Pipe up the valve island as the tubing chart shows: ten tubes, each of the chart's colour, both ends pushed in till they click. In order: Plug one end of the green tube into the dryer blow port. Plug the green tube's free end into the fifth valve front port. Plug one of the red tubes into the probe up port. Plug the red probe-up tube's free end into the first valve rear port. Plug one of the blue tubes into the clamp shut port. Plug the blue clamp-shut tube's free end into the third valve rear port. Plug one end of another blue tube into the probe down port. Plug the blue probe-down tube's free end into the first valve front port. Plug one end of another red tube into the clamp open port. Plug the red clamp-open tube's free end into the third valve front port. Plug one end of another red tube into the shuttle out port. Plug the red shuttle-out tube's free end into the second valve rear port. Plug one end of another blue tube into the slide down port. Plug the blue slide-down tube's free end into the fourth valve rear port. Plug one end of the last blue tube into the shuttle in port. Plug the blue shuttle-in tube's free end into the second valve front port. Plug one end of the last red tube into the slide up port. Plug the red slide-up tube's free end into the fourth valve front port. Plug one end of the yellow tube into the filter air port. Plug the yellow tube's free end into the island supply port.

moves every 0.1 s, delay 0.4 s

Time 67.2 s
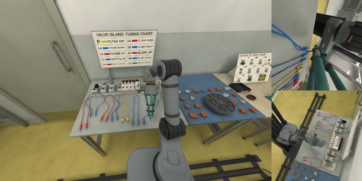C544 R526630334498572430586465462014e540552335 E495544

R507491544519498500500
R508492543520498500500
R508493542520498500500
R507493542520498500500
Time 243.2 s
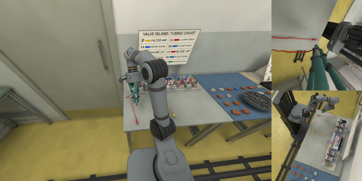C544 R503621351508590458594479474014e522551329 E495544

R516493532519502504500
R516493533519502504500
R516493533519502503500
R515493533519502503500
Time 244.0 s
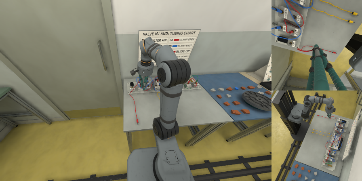C544 R518615382497599516593508464014e536545316 E495544

R517511539519502502500e513499496
R516522538518502502500e511500501
R513532530514501502500
R509537522509500501500
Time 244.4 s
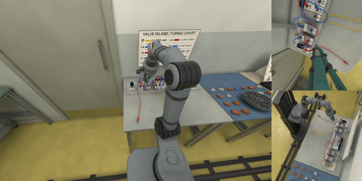C544 R524614397494592538592520466014e540544312 E495544

R506534514505500500500
R504525508
R501513503
R500505500
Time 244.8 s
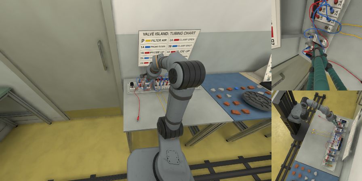C544 R530628412494582557591529469014e543545315 E495544

hold
hold
hold
hold
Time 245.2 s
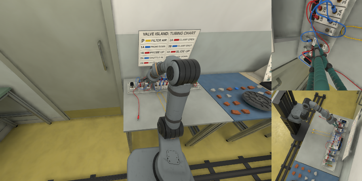C544 R531633413494581558590529469014e543546319 E495544

hold
hold
R500501500
R500502500
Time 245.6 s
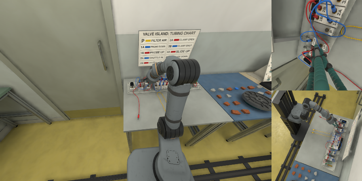C544 R531633413494582558590529469014e543546319 E495544

R500503500
R501504500
R501504499
R501504499
R500504499
R500505500
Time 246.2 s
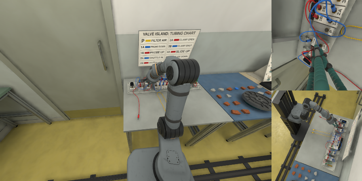C544 R531635413494582558590529469014e543546320 E495544

R500505500
R500505500
R500505500
R500505500
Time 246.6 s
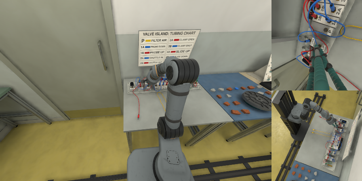C544 R531637413494582558590529469014e543546320 E495544

R500505500
R499506500
R499506500
R499507500
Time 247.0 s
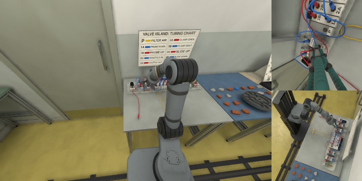C544 R531638413494581558590529469014e542546322 E495544

R499508500
R499507500
R499509501
R500501501500500500500
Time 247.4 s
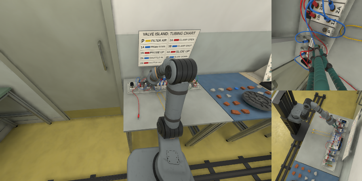C544 R531640413494581558590529469014e542547322 E495544

R499500501499500500500
hold
hold
hold
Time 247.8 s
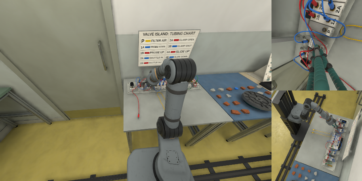C544 R531640413494581559590529469014e542547322 E495544

hold
R499504500
R499508499
R499511499
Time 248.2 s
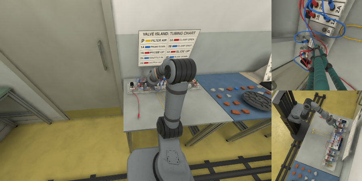C544 R531640413494581558591529469014e542547322 E495544

R499514498
R499517498
R499516497
R499517498
R499517498495500500500
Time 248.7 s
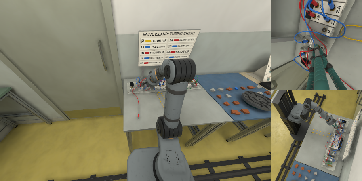C544 R531642413494580560590530470014e541547323 E495544

hold
hold
R499511498
R499506499
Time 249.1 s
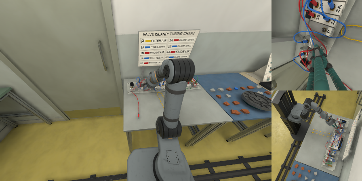C544 R531642414494578562590530470014e541547324 E495544

R499502500
R499500500
R499499500
hold
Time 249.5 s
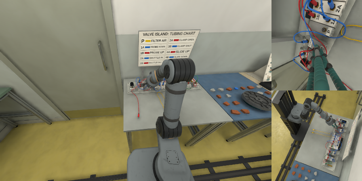C544 R531641413494579560591530470014e541547323 E495544

hold
R499499500500500500513
hold
hold
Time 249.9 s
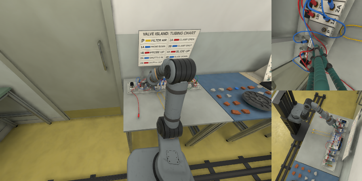C544 R531641413494581558591529469014e542547323 E495544

hold
hold
hold
R501493495
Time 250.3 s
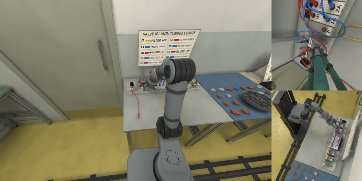C544 R531641413494581558591529469028e542547323 E495544

R502480486
R501469475499500500500
R498465467497500500500
R494470464492501499500
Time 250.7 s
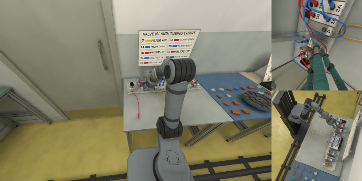C544 R531640412494581558591529469027e542546321 E495544

R490479465486502499500
R488486468482503499500
R487492471480503499500
R487497474480503498500
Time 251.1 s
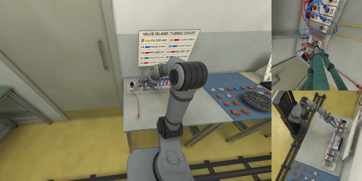C544 R530626399495584554590527467027e543544305 E495544

R486501476480503498500
R486503477480503499500
R486505478481503500500
R487506478481503500500
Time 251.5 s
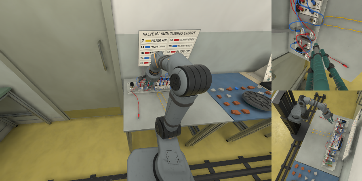C544 R525622386498595530589515458027e540544307 E495544

R487508479481503500500
R487510480481503500500
R488511480481502500500
R488513480481502500500
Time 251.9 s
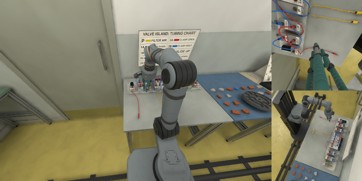C544 R520623377499600506588503452027e535546318 E495544

R488515480481503501500
R488518480481503501500
R488520480481503501500
R488521481484502501500
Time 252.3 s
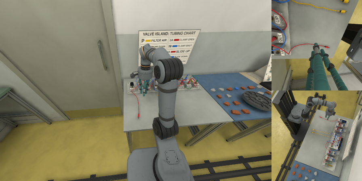C544 R515627368500598478586489450027e531550330 E495544

R490519484487502501500
R493513488492502501500
R498506495497501501500
R500501499
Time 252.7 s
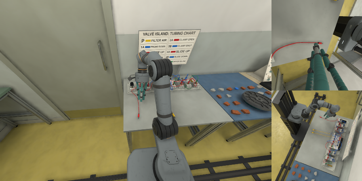C544 R509636359497586449584474452027e527557342 E495544

hold
R500500500500500500500
R500500500
hold
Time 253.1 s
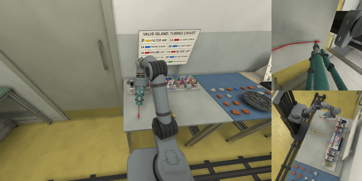C544 R507639356495582443583471453027e526560345 E495544

hold
R500506491494500500500
R499512482488501501500
R499515480484502502500
R500515480483502502500
R500518481484502502500
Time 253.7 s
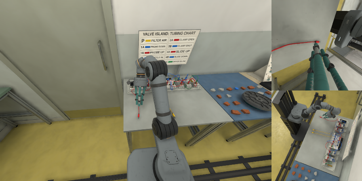C544 R507639355495581442583471453027e526561346 E495544

R499521483487501501500
R499519489492500501500
R499514495
R500507499
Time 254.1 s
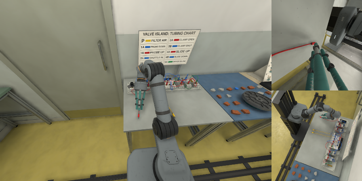C544 R507647346492563423583461460027e526569355 E495544

R500503500
hold
R500500500
hold
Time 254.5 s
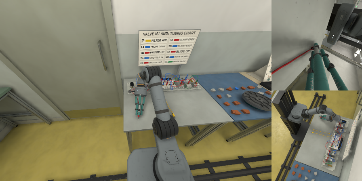C544 R507653343491557418583459463027e525575359 E495544

hold
R500501500500500500473
R500502500
hold
hold
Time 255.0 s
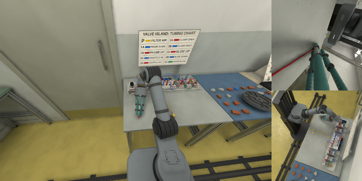C544 R507653343491557418583459462027e525574359 E495544

hold
hold
hold
hold
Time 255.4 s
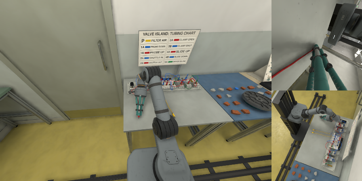C544 R507654343491557418583459462015e525575359 E495544

hold
hold
hold
hold
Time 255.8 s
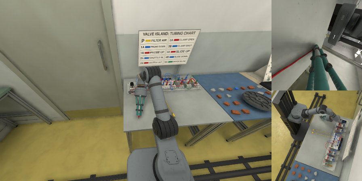C544 R507654343491557418583459462014e525575359 E495544

R500485500501500499500
R500468500503500499500
R502456501507499499500
R505453504509499499500
R513455513512498499500
R521460521513498499500
R527471527514498498500
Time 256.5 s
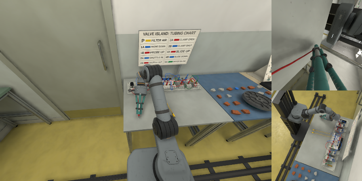C544 R507642343492562422583461460014e526566352 E495544

R532481531515497498500
R533488533517497498500
R533491532518498498500
R532491530518498499500
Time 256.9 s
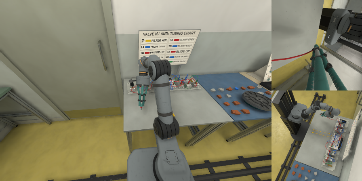C544 R515625351495578437584469455014e532557342 E495544

R531492530518497499500
R531493529518497499500
R530493528518498499500
R530493527519498500500
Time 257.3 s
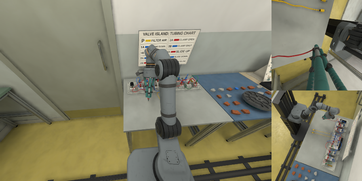C544 R527621363498590456585478451014e539553337 E495544

R530493528519497500500
R530493528518498500500
R531493528518498500500
R531494528519497500500
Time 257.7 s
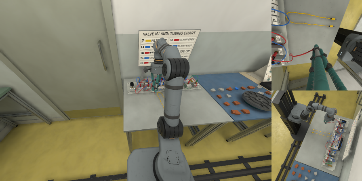C544 R542618377499599485587493451014e545550330 E495544

R532495528519498500500
R534495530519498501500
R535496531519497501500
R536499532518497501500
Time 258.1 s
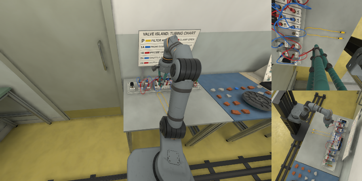C544 R553615388499600508588504453014e551547323 E495544

R535504532517498501500
R533515531516498501500
R530525528515498501500
R524533522512499501500
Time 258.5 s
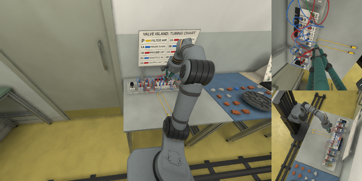C544 R570614403497593537590519461014e559546319 E495544

R518536516508499501500
R511531511
R507523506501500500500
R503513502
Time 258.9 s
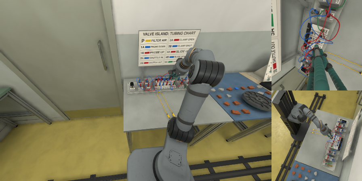C544 R582623415494583555590528468014e568548321 E495544

hold
hold
hold
hold
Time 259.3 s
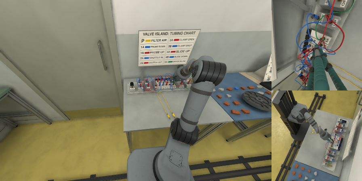C544 R586633419494581558590529469014e572551325 E495544

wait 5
R500502501
R499504501500500501500
R499506500500500502500
R500506500
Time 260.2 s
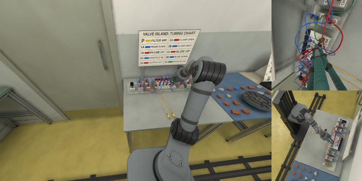C544 R586633419494581558590529469014e572551325 E495544

R500506500499500501500
R499507500499500501500
R500507500
R500506500
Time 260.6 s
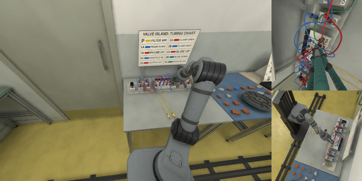C544 R586635419492581558590531469014e573551326 E495544

R500505500
R500505500
R500506501
R500507501
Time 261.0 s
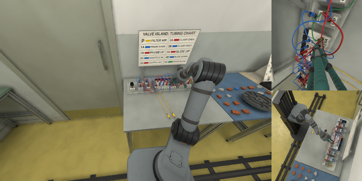C544 R586638419492581557590531469014e574552327 E495544

R499507501
R499508501
R499509501
R499509501
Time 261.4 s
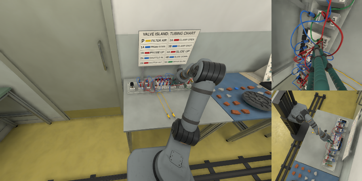C544 R586639419492581558590531469014e574552328 E495544

R499510501
R500501501499500500500
hold
hold
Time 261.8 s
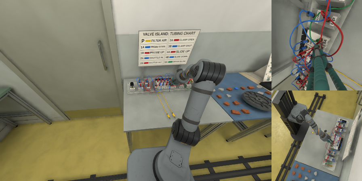C544 R586640419492581559590531469014e575553328 E495544

hold
hold
hold
R499505500
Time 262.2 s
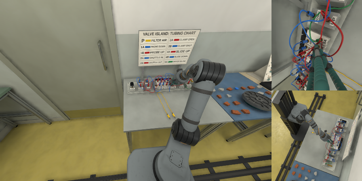C544 R586640419492581558590531469014e575552328 E495544

R499508500
R499512499499500501500
R500515499
R499518499
R499518499
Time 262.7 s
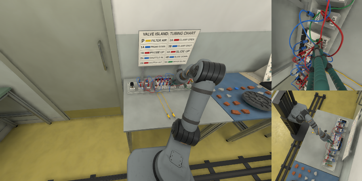C544 R586640419493580559590531469014e575552328 E495544

R499517498
hold
hold
R499512500
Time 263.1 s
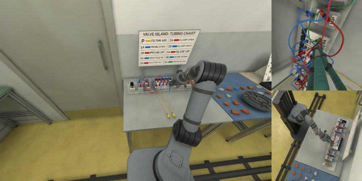C544 R586641420492579560590532469014e576553329 E495544

R499506500
R499502501
R499500501
R499499501
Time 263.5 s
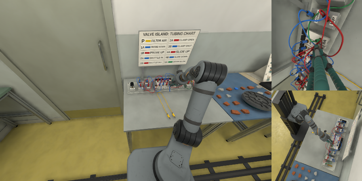C544 R586641419492579561590532470014e576553328 E495544

hold
hold
R499499501500500500513
hold
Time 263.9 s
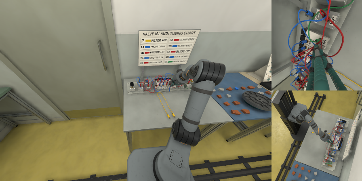C544 R586641419492581558590531468014e575553328 E495544

hold
hold
hold
hold
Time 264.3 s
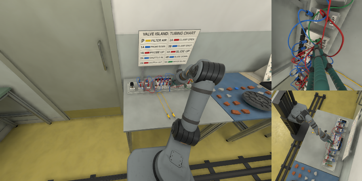C544 R586641419492582557590531468019e574553328 E495544

R501494495
R502481486
R502469475499500500500
R499464465497500500500
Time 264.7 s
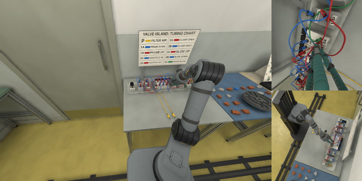C544 R586641419492581557590531468026e574553328 E495544

R495469462492499500500
R491478463486499499500
R489487465482499498500
R487494467480499497500
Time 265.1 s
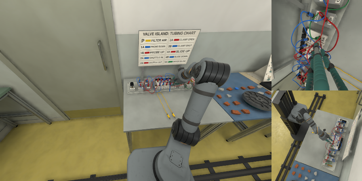C544 R586631411492582557590531468027e571547317 E495544

R487497470480499497500
R487499473480499497500
R487502474480499497500
R487504475480499497500
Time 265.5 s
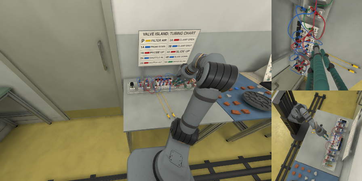C544 R582623395493592540591522465027e566545312 E495544

R487505476480499497500
R487507476480498497500
R486509477481498497500
R486510477481499497500
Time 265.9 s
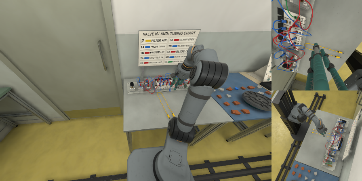C544 R576622383497599512592508462027e563547319 E495544

R487513477480499497500
R487516478480498497500
R487518478481498496500
R486521476481498496500
